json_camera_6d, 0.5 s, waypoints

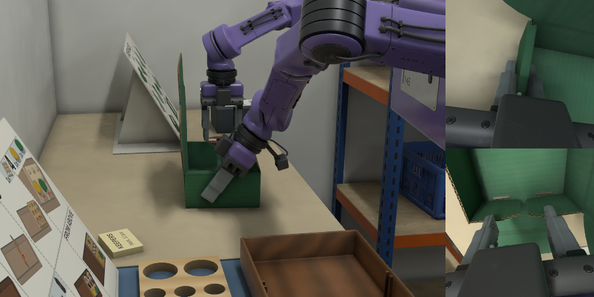R -3 -34 1438, 0 96 29, -99 3 -11, 62. L -26 88 1236, -58 78 22, -4 -30 95, 13. Base. Camera 484, 0 -96 -30
{"right": {"position": [-0.003, -0.034, 1.438], "rotation": [0.116, 0.291, -0.950, -0.993, 0.031, -0.112], "gripper": 0.062}, "left": {"position": [-0.026, 0.088, 1.236], "rotation": [-0.812, -0.546, -0.206, -0.041, -0.299, 0.953], "gripper": 0.013}, "base": [0.000, 0.000, 0.000]}

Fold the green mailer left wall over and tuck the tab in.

{"right": {"position": [-0.002, -0.039, 1.436], "rotation": [0.116, 0.291, -0.950, -0.993, 0.033, -0.111], "gripper": 0.062}, "left": {"position": [-0.011, 0.102, 1.193], "rotation": [-0.802, -0.524, -0.286, -0.148, -0.289, 0.946], "gripper": 0.008}, "base": [0.000, 0.000, 0.000]}
